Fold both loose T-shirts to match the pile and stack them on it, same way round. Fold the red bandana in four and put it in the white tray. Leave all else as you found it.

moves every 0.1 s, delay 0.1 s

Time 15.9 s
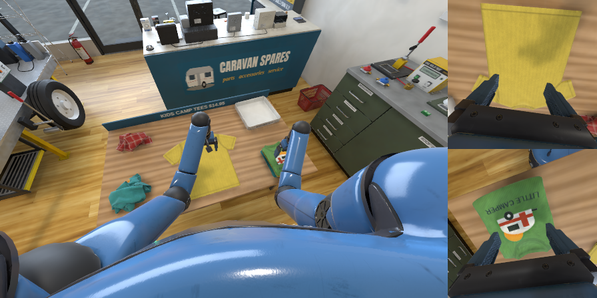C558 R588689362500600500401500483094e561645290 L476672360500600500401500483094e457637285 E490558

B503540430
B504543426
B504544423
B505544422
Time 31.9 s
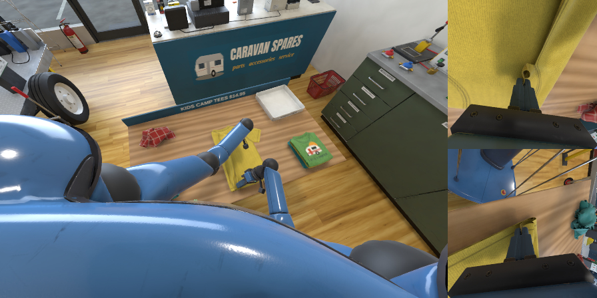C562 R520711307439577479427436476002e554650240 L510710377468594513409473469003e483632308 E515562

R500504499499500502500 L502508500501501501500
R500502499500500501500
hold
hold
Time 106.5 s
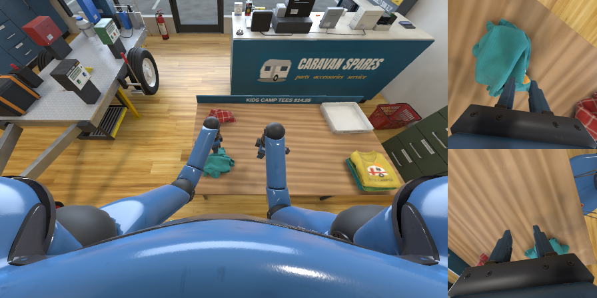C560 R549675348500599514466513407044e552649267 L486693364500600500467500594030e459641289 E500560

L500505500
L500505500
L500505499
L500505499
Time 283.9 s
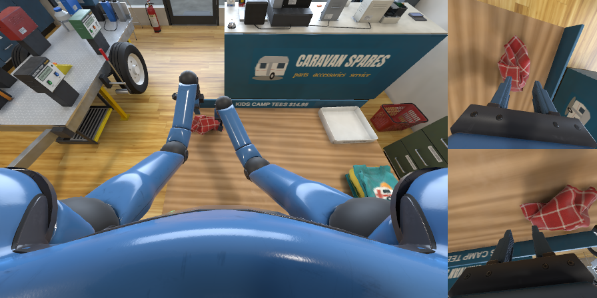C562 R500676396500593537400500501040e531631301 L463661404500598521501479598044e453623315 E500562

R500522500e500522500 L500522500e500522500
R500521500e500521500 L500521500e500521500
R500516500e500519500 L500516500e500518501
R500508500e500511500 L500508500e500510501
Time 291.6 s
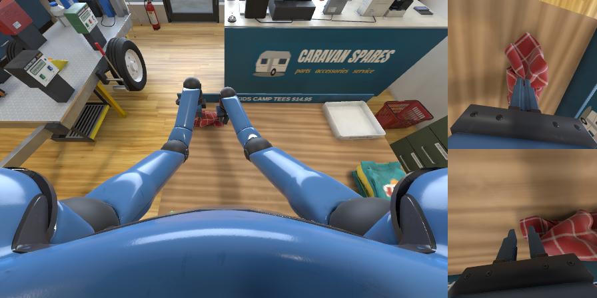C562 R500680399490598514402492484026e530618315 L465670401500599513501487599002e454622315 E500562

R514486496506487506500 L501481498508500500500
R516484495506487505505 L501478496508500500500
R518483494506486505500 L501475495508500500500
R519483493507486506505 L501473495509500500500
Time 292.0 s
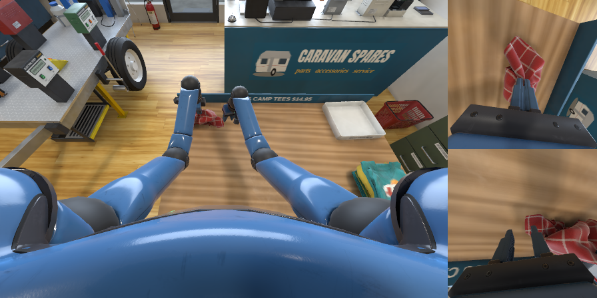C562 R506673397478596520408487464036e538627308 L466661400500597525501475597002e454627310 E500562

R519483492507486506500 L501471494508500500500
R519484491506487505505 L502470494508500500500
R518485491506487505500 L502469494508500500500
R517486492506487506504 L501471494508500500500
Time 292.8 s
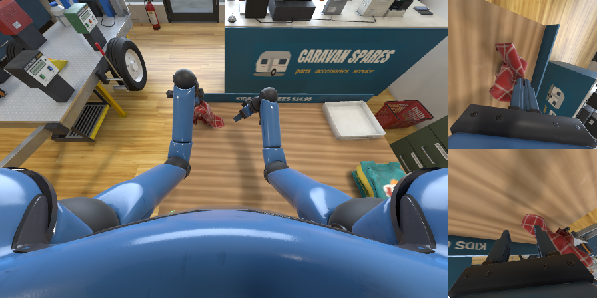C562 R521661390454585526433485427050e550636299 L467635395500587549501451587002e455632304 E500562

R507493494510489506500 L502475495509500500500
R506492494510489506500 L502474495509500500500
R506493493510489506500 L501473495509500500500
R506494494510489506505 L501473495509500500500
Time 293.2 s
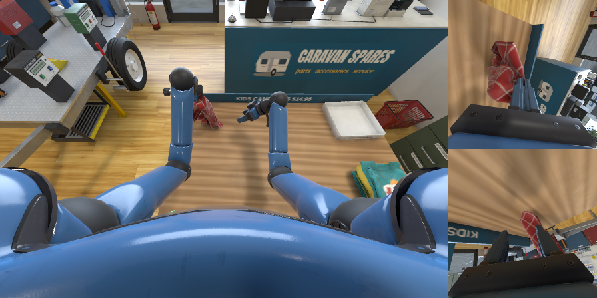C562 R524658387442576529448492415056e554638295 L467624393501580560501440580002e455633302 E500562

R505495493510489506500 L501474495508500499500
R505494493510490505500 L501474495508500500500
R504494493510490505500 L502473495509500500500
R503496493510489506505 L502473495509500500500
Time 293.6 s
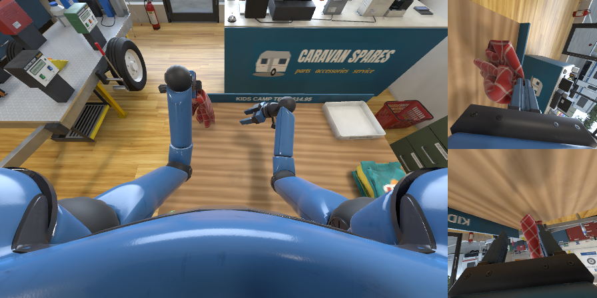C562 R526655384431566530463502407061e557640291 L468612390501571570501430571002e456634302 E500562

R502497494509490505500 L501477495508500500500
R501497495507492504500 L501481496506500500500
R501498496505494503500 L501486498505500500500
R501499497504496502500 L500489499504500500500
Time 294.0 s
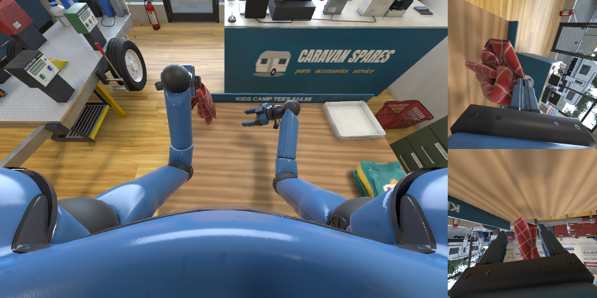C562 R527654381423558527475512404066e559641289 L468603388501563578501422563002e457633302 E500562

L500494499
hold
hold
hold
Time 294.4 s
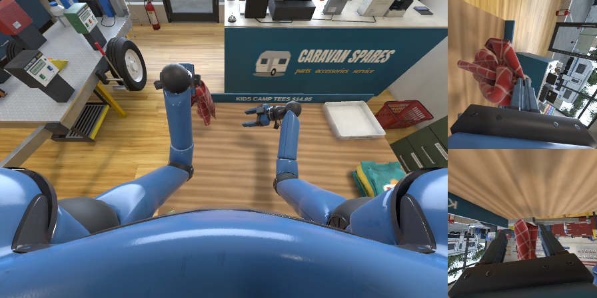C562 R527654381421556527478514404066e560641289 L468600388501561579501421561002e458633302 E500562

hold
hold
hold
hold
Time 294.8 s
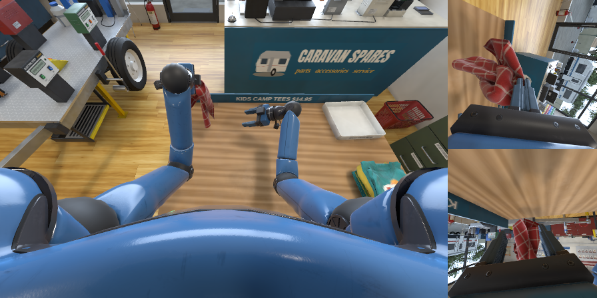C562 R527654381421556527478514404066e560641289 L468601388501561579501421561002e458633302 E500562

hold
hold
hold
hold
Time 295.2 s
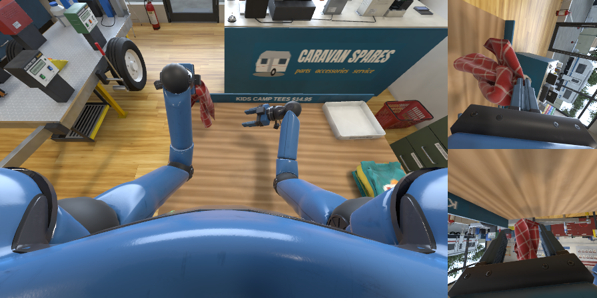C562 R527654381421556527478514404066e560641289 L468601388501561579501421561002e458633302 E500562

hold
hold
hold
hold
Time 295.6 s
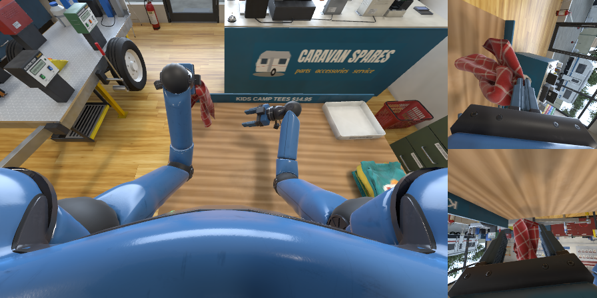C562 R527654381421556527478514404066e560641289 L468601388501561579501421561002e458633302 E500562

hold
hold
hold
hold
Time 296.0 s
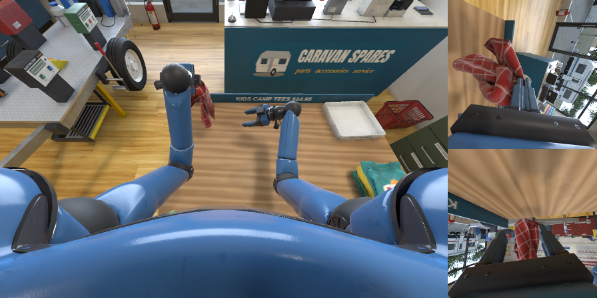C562 R527654381421556527478514404066e560641289 L468601388501561579501421561002e458633302 E500562

hold
hold
hold
hold
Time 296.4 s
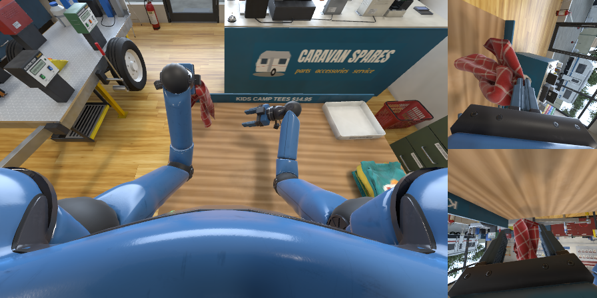C562 R527654381421556527478514404066e560641289 L468601388501561579501421561002e458633302 E500562

hold
hold
R500496500e500496500 L500495499e500496500
R500488500e500488500 L500488499e500488500
R500480500e500481500 L500481500e500481500
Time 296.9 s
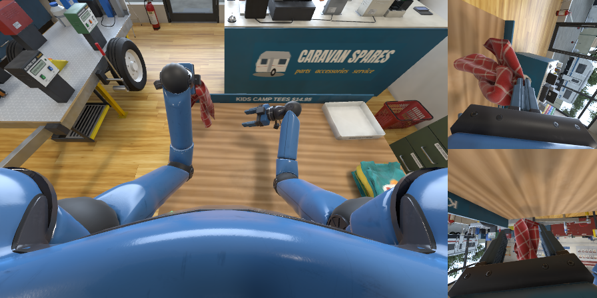C562 R527654381421556527477514404066e560641289 L468600388501561579501421561002e458633302 E500562

R500475499e500479501 L500475500e500477502
R500474499e500479501 L500474499e501477503
R500477500e500480501 L500476499e500478502
R500480500e500480500 L500480500e500480500
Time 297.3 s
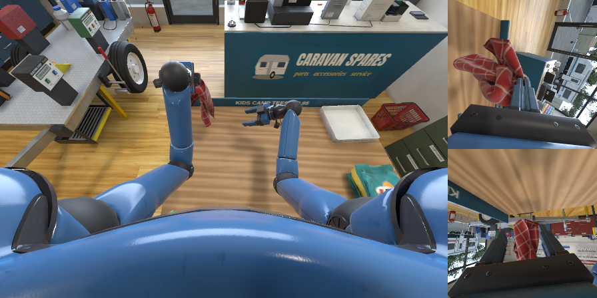C562 R527652381422556527478514404066e560641290 L468599388501561579501421561002e458632303 E500562

R500480500e500480500 L500481500e499480499
R500480500e500480500 L500480500e500480499
R500480500e500480500 L500479499e500480500
R500482499e500480499 L500482499e499482498
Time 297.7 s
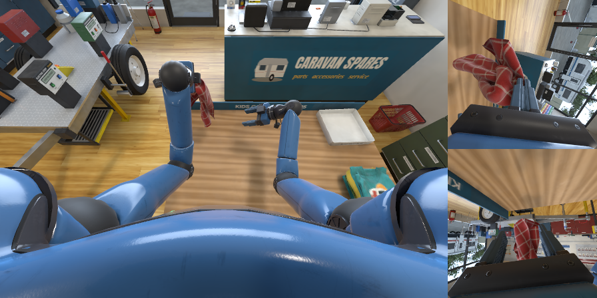C562 R527652381421556527477514404066e560642289 L468599388501561579501421561002e458633303 E500562

R500488499e500482498 L500488499e498485495
hold
hold
hold
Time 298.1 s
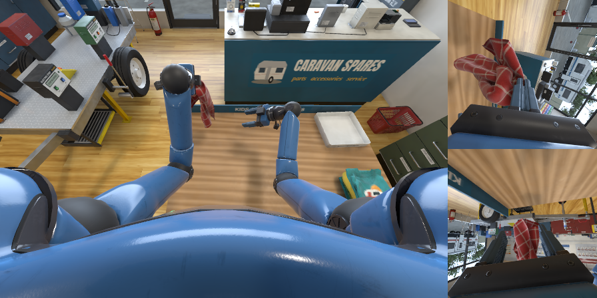C562 R527654381421556527478514404066e560641289 L468601388501561579501421561002e458633302 E500562

hold
hold
L500499500
hold
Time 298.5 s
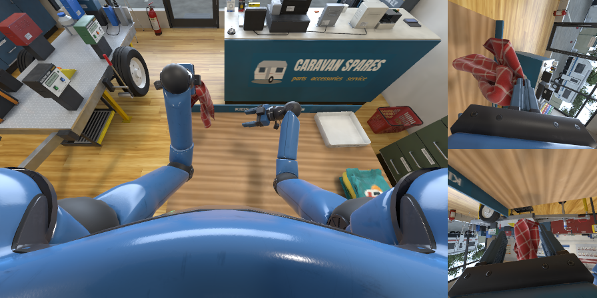C562 R527654381421556527478514404066e560641289 L468601388501561579501421561002e458633302 E500562

R499499500
hold
hold
hold
hold
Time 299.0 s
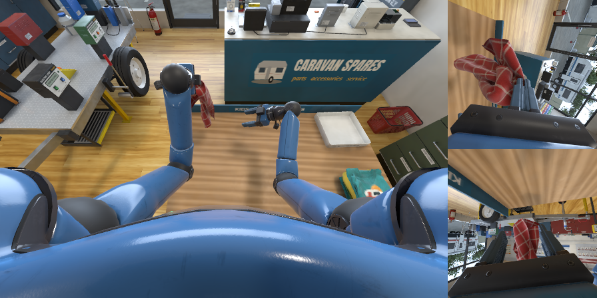C562 R527654381421556527478514404066e560641289 L468601388501561579501421561002e458633302 E500562

hold
hold
hold
hold
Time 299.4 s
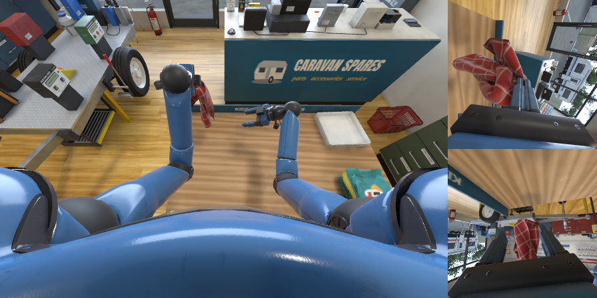C562 R527654381421556527478514404066e560641289 L468601388501561579501421561002e458633302 E500562

hold
hold
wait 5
R498502499502501502500
R495506497504502504500
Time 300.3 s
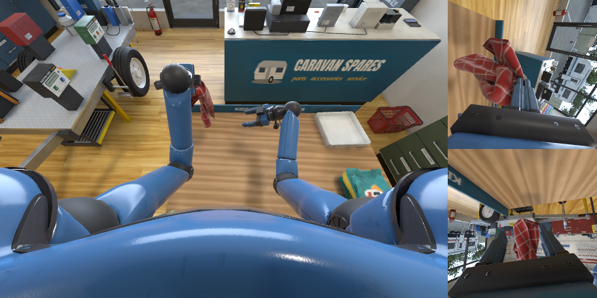C562 R527654381421556527478514404066e560641289 L468601388501561579501421561002e458633302 E500562

R492510496505502505500
R489512496507503507493
R486515496510504509500
R484517496511505510500
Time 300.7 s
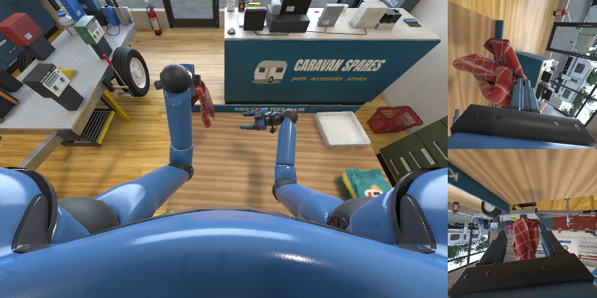C562 R523658380418547533473520406066e558644282 L468601388501561579501421561002e458633302 E500562

R484516497511506511500
R484515498512506511493
R484513499512506511500
R485510499512506510500
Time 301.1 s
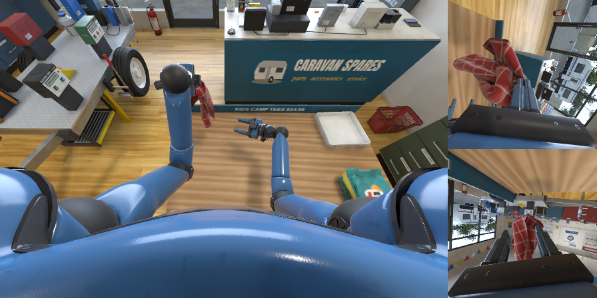C562 R516665379416527546462531413052e556647272 L468601388501561579501421561002e458633302 E500562

R485508500512506510500
R485506500511506511492
R481505503510505510500
R476506506509504508500
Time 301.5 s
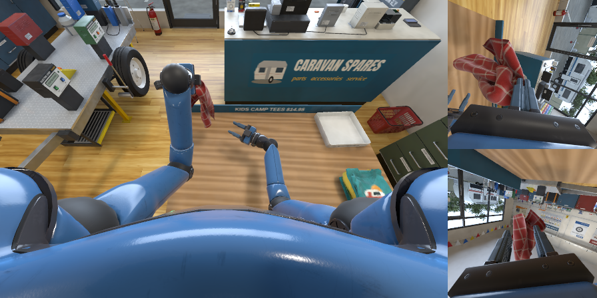C562 R509669379418504557449538423044e554648268 L468601388501561579501421561002e458633302 E500562

R474505510508504507500
R475503513508504507500
R479501514507503506500
R484500513505503505500
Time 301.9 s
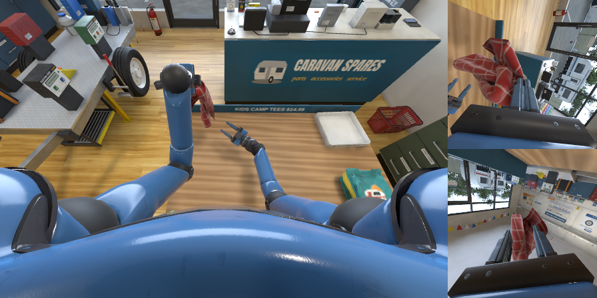C562 R499671383422487561440541432044e551647274 L468601388501561579501421561002e458633302 E500562

R488500510504502503500
R492499507503501502500
R496499503
hold
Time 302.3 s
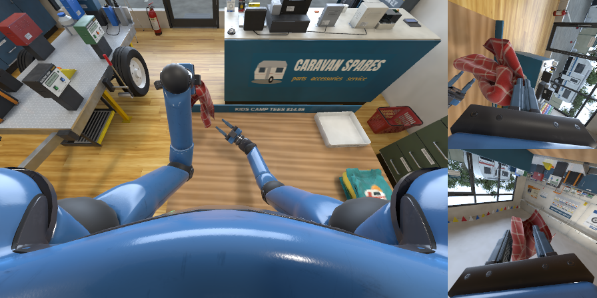C562 R493671388425479562435542436044e548644283 L468601388501561579501421561002e458633302 E500562

hold
hold
R497499503
R493499507
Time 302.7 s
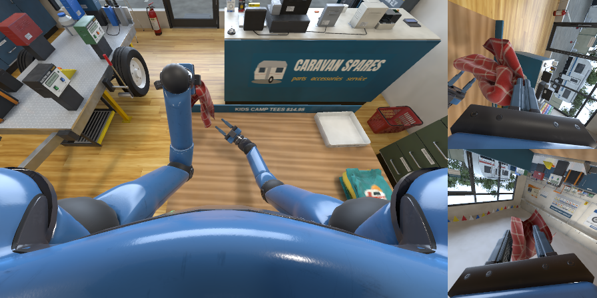C562 R493671388425478562435542436044e548644283 L468601388501561579501421561002e458633302 E500562

R490498511
R487497513
R486497514
R487498513499501500500
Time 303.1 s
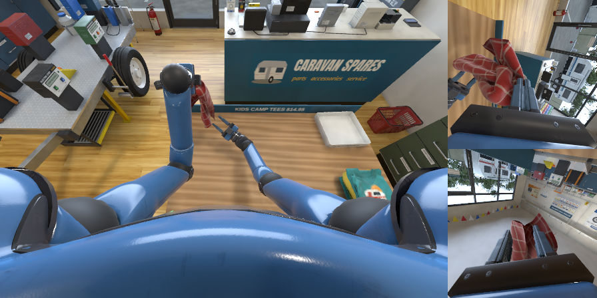C562 R488671393425478562435542436044e545641289 L468601388501561579501421561002e458633302 E500562

R489498511
R492498507
R496498504
hold
